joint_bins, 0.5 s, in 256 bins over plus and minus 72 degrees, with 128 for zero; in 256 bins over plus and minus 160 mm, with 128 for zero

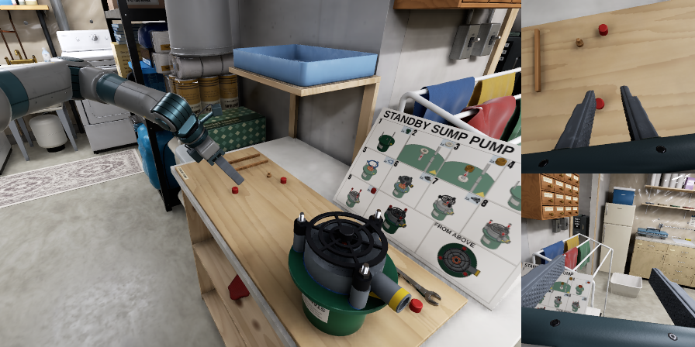R joints 45 75 9 142 -116 72 47, 520 -381 537, 98 19 -7, 18 -98 -3, 128. L joints 83 69 -96 130 -132 67 69, 586 339 84, 56 -3 -83, -3 -100 1, 38. Torso joints 661. Base. Camera 298 -293 491, 44 74 -50, 86 -52 -1

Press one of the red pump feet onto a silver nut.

128 128 128 128 128 128 128 255 125 128 128 127 125 127 131 76 128 128 128 128
